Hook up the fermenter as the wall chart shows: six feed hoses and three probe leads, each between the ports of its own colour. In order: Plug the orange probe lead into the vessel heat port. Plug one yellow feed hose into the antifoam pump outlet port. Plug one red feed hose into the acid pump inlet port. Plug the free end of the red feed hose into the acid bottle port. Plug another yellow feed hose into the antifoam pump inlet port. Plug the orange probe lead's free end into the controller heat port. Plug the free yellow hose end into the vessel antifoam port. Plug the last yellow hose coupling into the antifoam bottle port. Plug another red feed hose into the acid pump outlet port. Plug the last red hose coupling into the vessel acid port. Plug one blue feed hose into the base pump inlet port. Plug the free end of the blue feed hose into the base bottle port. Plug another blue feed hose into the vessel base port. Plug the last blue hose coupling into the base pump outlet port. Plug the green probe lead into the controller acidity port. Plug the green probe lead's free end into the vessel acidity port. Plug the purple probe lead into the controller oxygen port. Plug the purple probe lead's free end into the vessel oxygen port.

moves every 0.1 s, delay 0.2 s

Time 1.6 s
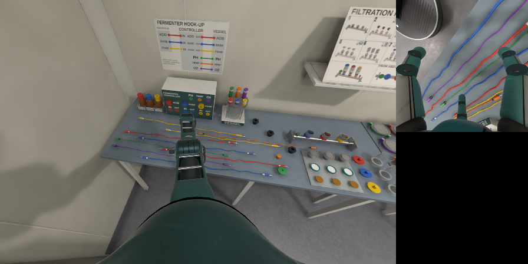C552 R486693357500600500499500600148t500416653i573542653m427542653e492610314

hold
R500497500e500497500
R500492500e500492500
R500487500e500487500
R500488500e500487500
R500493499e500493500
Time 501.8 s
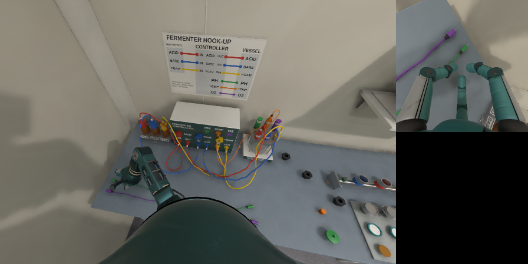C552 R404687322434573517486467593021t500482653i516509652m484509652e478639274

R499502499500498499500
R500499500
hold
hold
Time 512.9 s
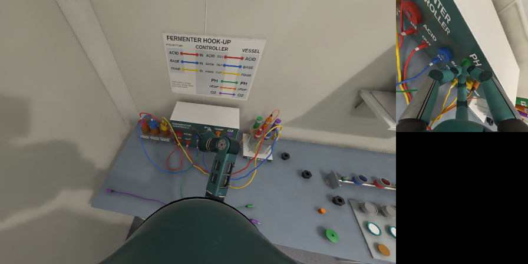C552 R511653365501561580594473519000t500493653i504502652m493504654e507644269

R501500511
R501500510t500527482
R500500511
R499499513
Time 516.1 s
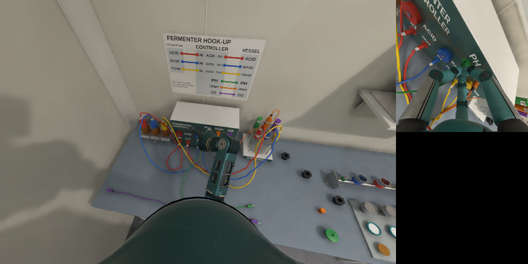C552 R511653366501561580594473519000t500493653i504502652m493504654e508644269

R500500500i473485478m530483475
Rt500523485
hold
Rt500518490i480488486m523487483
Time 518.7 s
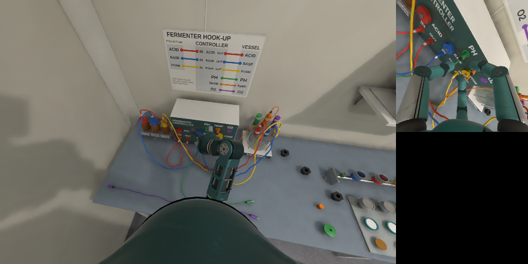C552 R511645357501560580594473519037t500474653i523513653m477513653e507644263

hold
hold
hold
hold
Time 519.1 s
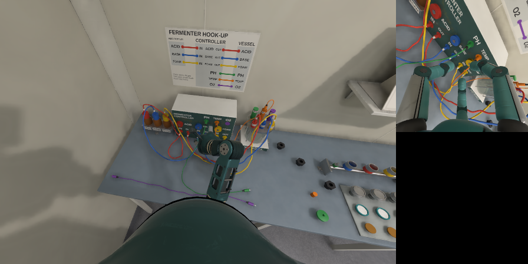C552 R511644359501558581594472518037t500474653i523513653m477513653e507645267

hold
hold
hold
hold
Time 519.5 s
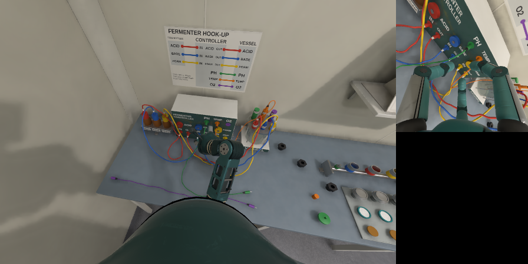C552 R511644358501559581594472518037t500474653i523513653m477513653e507645265

hold
R503504495499505500500t500502500i498499500m502499500
R507507488498510500500t500505500i495497500m505497500
R509511484497513501500t500505500
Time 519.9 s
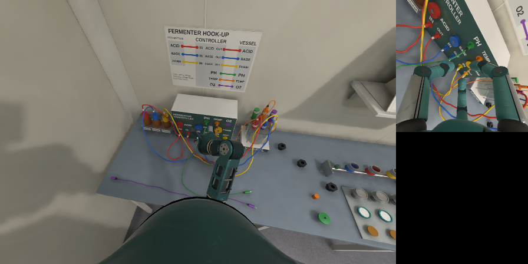C552 R511645357501559581594472519037t500474653i523513653m477513653e507645264

R511514484497516501500t500505500i495497500m505497500
R512516484497517501500t500503499i496497498m504497498
R513516483496518501500t500510496i487493494m513493494
R514516481496518501500t500503499i496498498m504498498
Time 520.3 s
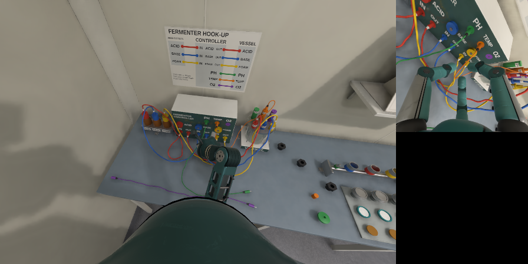C552 R515650352516562576597474501026t500479653i519511653m482511653e504646258

R513516480497518500500t500508497i490494495m510494495
R513516481497518500500t500496502i505503503m494503503
R513515481497518501500
R514516481496518501500i507504504
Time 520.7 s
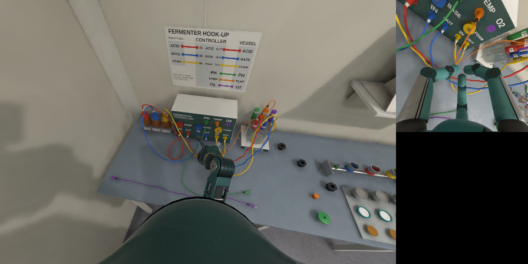C552 R522657344535567566594475476009t500486650i510506649m490506649e500648247

R514516481496517500500t500498501
R514516480497517500500
R513516480497518501500
R513517480497518501500
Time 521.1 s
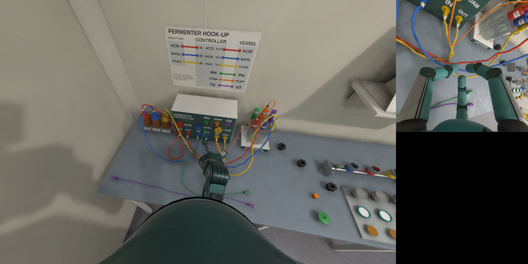C552 R528663336548570552586474456019t500482652i515509652m485509652e498648240

R514517480497518500500
R513519481497518500500
R513519482497518501500
R513520481497518501500
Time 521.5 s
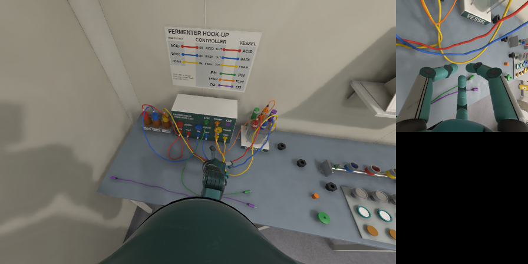C552 R535672325560573532569472433020t500481652i516509652m484509652e497647235

R512520481498518500500
R512520481498517500500
R511520482497517500500
R510517485498515500500
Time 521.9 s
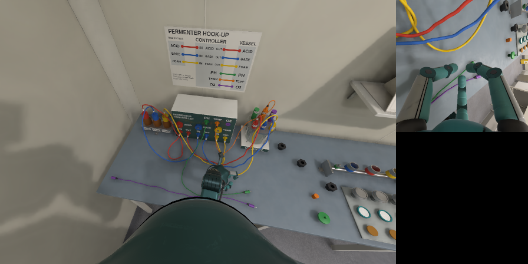C552 R541680316566575511549470418020t500481652i516509652m484509652e496647232

R507513489499511500500
R504507493499506500500
hold
hold
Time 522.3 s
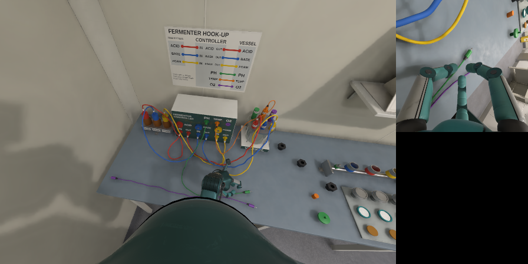C552 R545688309566575495530467410020t500481652i516509652m484509652e496647233

hold
R506507500
R512513499500499499500
R515516498
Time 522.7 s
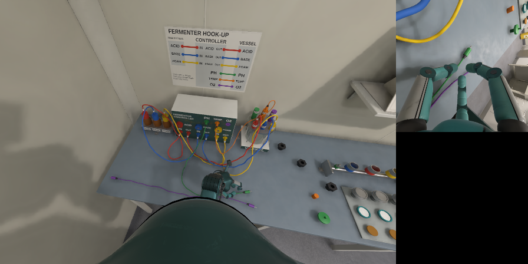C552 R545689308566575493528467410020t500481652i516509652m484509652e496647233

R514516497500499499500
R511513498
R508509499500499500500
R507507500
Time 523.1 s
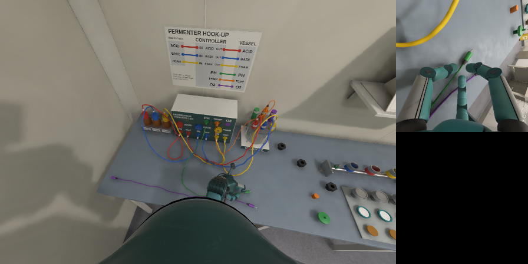C552 R552696307567574494529466410020t500481652i516509652m484509652e495647233

R505506500
R503505499
Rt500500502i498499500m501500501
Rt500502502i496498500m502499501
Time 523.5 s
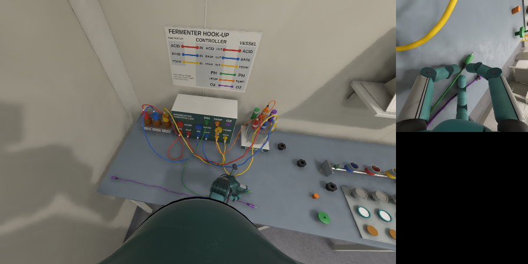C552 R555698308567574495529467410017t500484651i516509652m485509651e496647234

Rm502499501
Rt500503501i496497500m503499501
Rt500503501i496497500m503498501
Rt500503501i496497500m503498501
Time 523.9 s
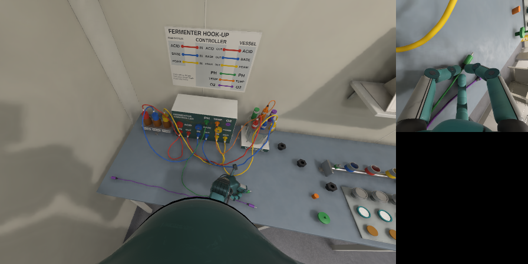C552 R555698308567574495530467410011t500488652i513507653m488507652e495647234

Rt500503501i495497500m503498501
Rt500504500i495497500m504498500
Rt500505500i495497500m505497500
Rt500501499i498499499m506497499
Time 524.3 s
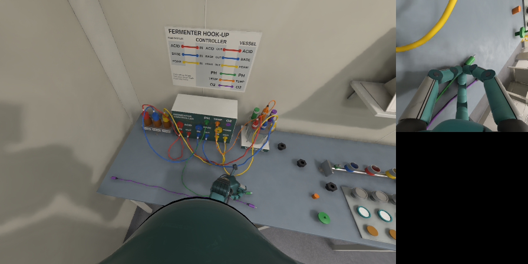C552 R555698308567574495529467410002t500492653i508505653m491505653e495647234

Rt500508496i490494494m509495495
Rt500509496i489494494m510494494
R500503498
R500496498
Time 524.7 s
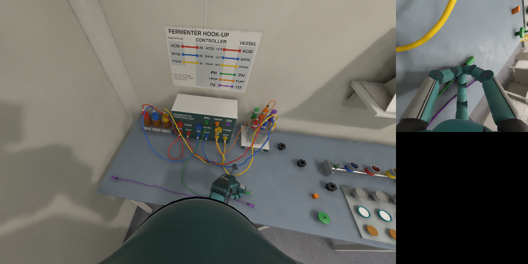C552 R555698308567574495529467410000t500493653i507504653m492504653e495647234

R500488498
R500474500
R500467500t500509495i489494494m510494494
R500478500t500510495i488493493m511493493
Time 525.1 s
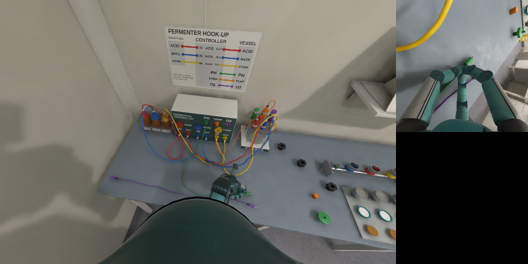C552 R554694307567574494530466411000t500493654i506504654m492504654e495647234

R500492500t500511494i487493492m512493492
Rt500512494i486492491m513492492
Rt500513493i485491490m514492491
hold
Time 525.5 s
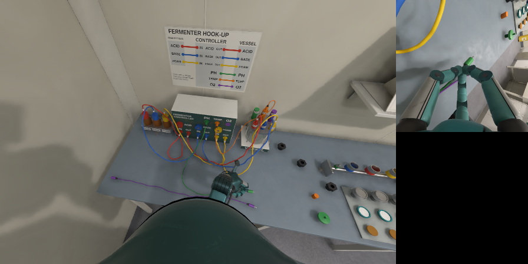C552 R555686307567574494530466411000t500493653i506503654m493504653e495647235

hold
R499496503497497498500
R498490506494493495500
R497486509492491493500
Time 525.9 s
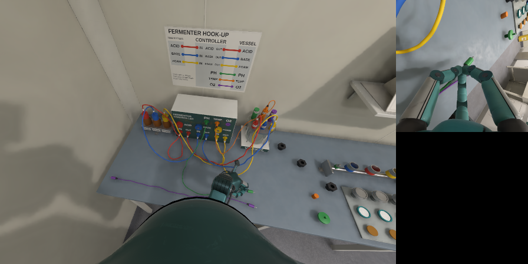C552 R554686307567574494529466411000t500493653i506503653m493504653e495647235

R497484510490489493500
R497482510489488492500
R496482510489488492500
R495482509488488492500
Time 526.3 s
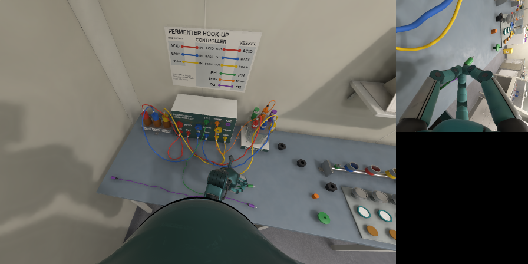C552 R553679311575566496538451422000t500493653i506503653m493504653e497648238

R496482509488488491500
R496483510489489491500
R496483510489489492500
R497483510489488492500
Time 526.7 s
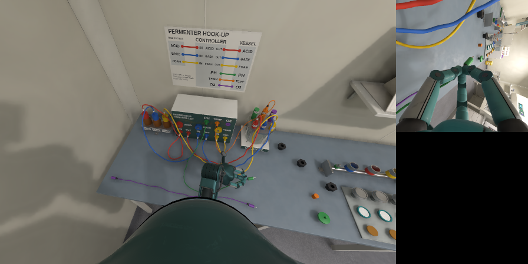C552 R552671315584554500543433440000t500493653i506503653m493504653e499648242

R497483510489488492500
R497483510488489492500
R497484511488489491500
R497484512489488491500
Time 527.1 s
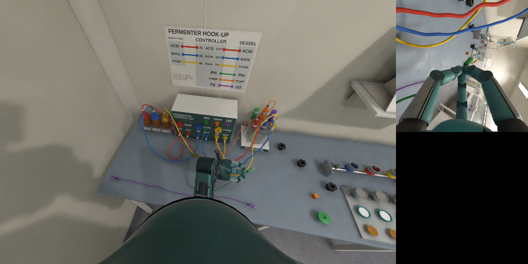C552 R550663320589544507543419460000t500493653i506503653m493504653e500648247

R497485512489488492500
R498485512488489492500
R499485513488489492500
R499485514488489492500
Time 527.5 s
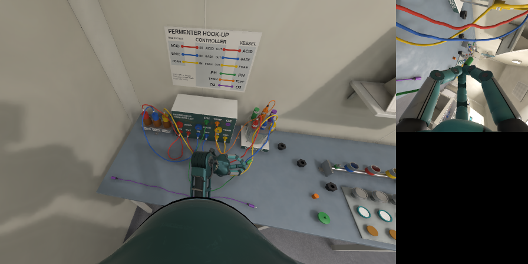C552 R549656325592534517537409483000t500493653i506503653m493504653e500647252

R499485515488489492500
R499485515488489491500
R500486515488489492500
R500486516488489492500
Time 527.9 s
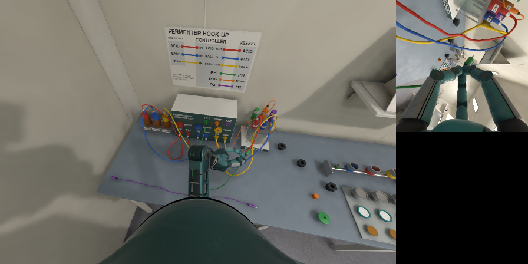C552 R549649332592527527526404506000t500493653i506503653m493504653e499647258

R501487517488489492500
R501487518487489492500
R502488517487490492500
R502488518487490493500
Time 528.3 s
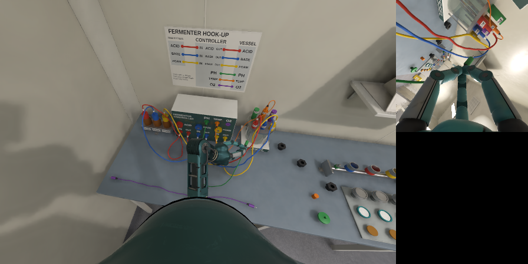C552 R549643340590522538511405528000t500493653i506503653m493504653e499645264

R502488518487489493500
R503488518487489493500
R504488518487490493500m515492491
R504489518486490493500
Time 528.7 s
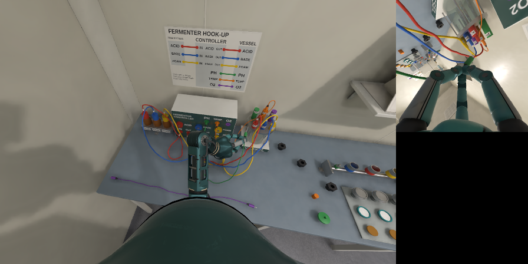C552 R550638348585521549495412547000t500494653i506503653m493504653e499643270

R504489519486490493500
R505490519486490493500
R505490519486490493500
R506490518487490494500
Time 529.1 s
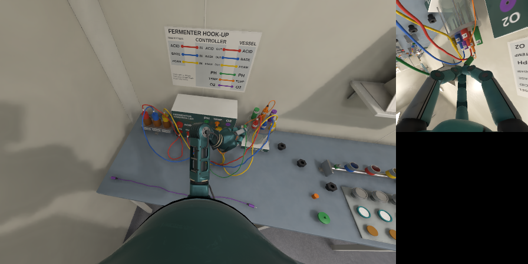C552 R551633356579523557477425562000t500494653i506503653m493504653e500641277

R506490517486490494500
R507490517486490493500
R507491518486490493500
R507491518486490494500
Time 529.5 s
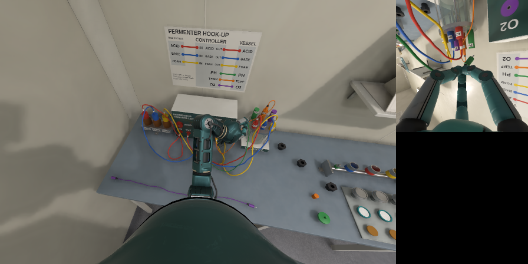C552 R554629365572529563460443572000t500494653i506503653m493504653e501637284

R508491517486490494500
R508491517486490493500
R508491517486490493500
R509491516486490494500
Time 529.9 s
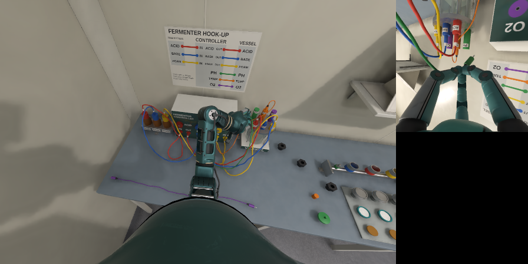C552 R557625372566535566446461575000t500494653i506503653m493504653e504633291

R509492515486490494500
R509493516486490494500
R510493516486490493500
R511494515487490493500
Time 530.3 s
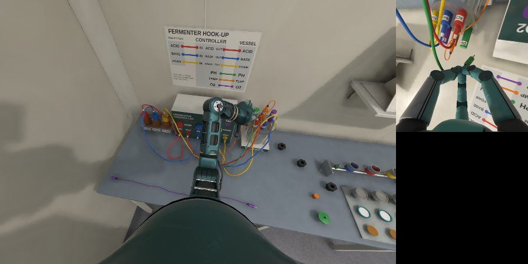C552 R560622379560544567432483572000t500494653i506503653m493504653e506628297

R511495515487490494500
R512495515486490494500
R513497515486490494500
R513498515486490493500
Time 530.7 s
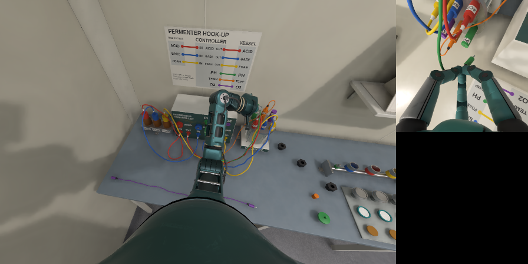C552 R566619387554554565420508560000t500494653i506503653m493504653e510623303

R515499514487490493500t500513493i484491489m516491490
R516501513487489494500t500515491i481489487m518489487
R517503512487490495500t500513493i484491489m516491490
R515503509489492495500t500515491i481489487m518490487
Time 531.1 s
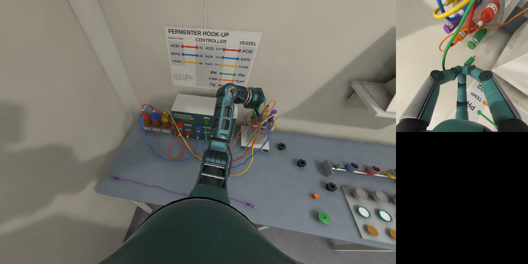C552 R572619393550562560414527543000t500494653i506503653m493504653e514617307

R512503507492493496500t500517490i479488485m520488485
R507502504495496498500t500516491i481489486m519489487
Rt500512494i486492491m514492492
hold
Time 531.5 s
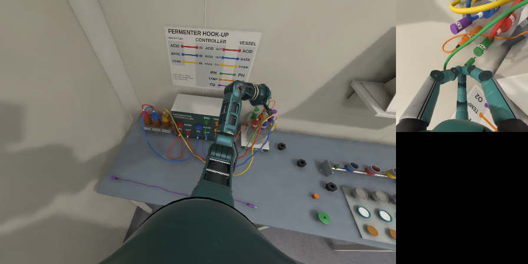C552 R578621397547568556412538528000t500494653i505503653m494504653e518612310

Rm514492491
hold
hold
hold
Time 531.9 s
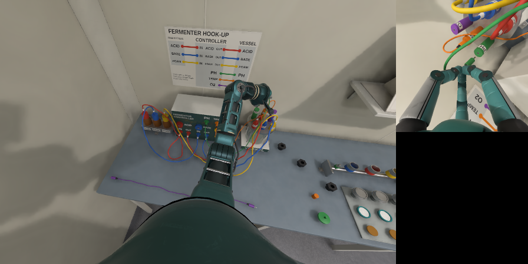C552 R578621397547569555412539527000t500494653i506503653m493504653e518612311

hold
hold
hold
hold
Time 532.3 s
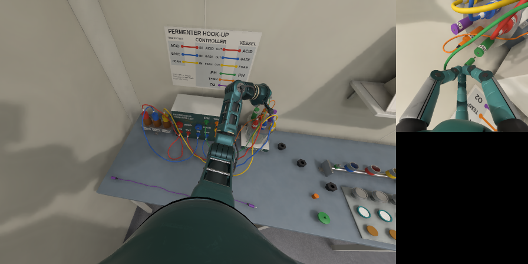C552 R578621397547569555412539527000t500494653i506503653m493504653e518612311

hold
R500501499
R500504496t500514492i483490488m516491489
R501507493i482490488m517490489
R501505494
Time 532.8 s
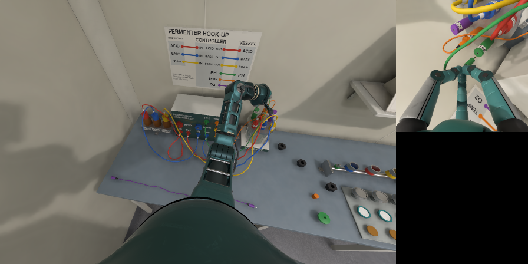C552 R578621397547569555412539527000t500494653i506503653m493504653e518612310

R500502498
R500503502
R500504505
R501504505
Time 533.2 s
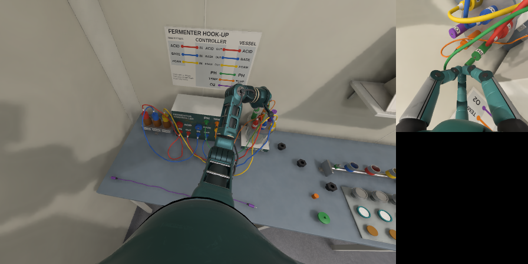C552 R578623395547569555412539527000t500494653i506503653m493504653e518614309

R501504504
R501503504
R500503504
R500503504
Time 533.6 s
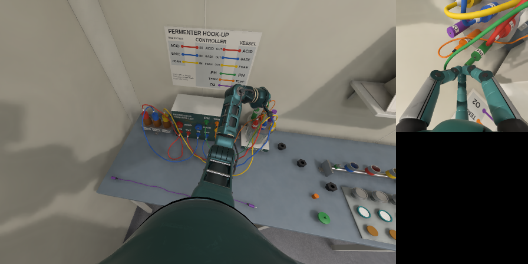C552 R579625397547569555412539527000t500494653i506503653m493504653e518613309

R500504503
R500505502t500517490i479488485m520489486
R499505501t500520488i476486482m523487483
R499505501t500522486i474485479m526485479
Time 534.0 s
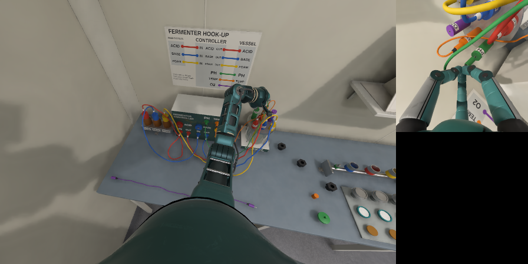C552 R579626399547568556412539527000t500494653i506503653m493504653e519612311

Rt500524484i471483475m528484476
Rt500527482i469482472m531482473
Rt500528481i467481471m532482472
hold
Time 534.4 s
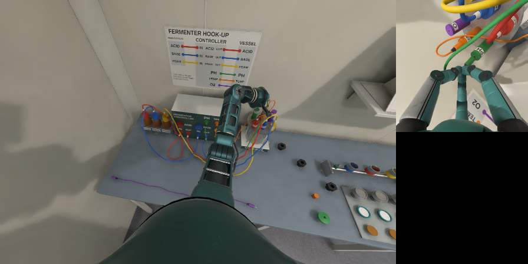C552 R579626399547568556412539527000t500494653i505503653m494503653e518612311

R500507500
R500509500
R500511500t500527481i468482471m531482472
R500511500t500525484i470483475m528484476
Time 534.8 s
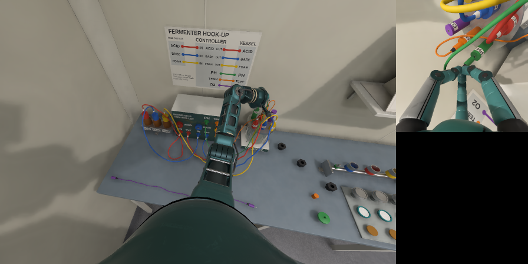C552 R579627399547568556412539527000t500494653i505503653m494503653e518612311

R500513499t500521487i475485480m524486481
R500515499t500517490i479488485m519489486
R500512501i480488486m519489487
R500515501i479488485m520488486
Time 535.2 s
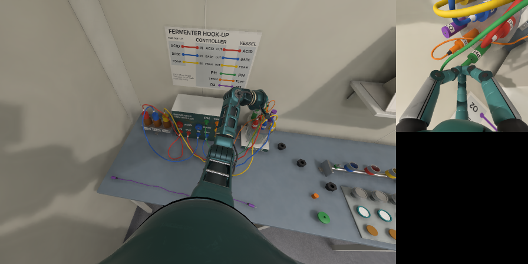C552 R579629399548568556412539528000t500494653i505503653m494503653e518613310

R500516500t500519489i478488484m521488485
R500515500t500520488i477487483m523487483
R500517500t500521488i476486482m524486482
R500519499t500522487i476486481m525486481
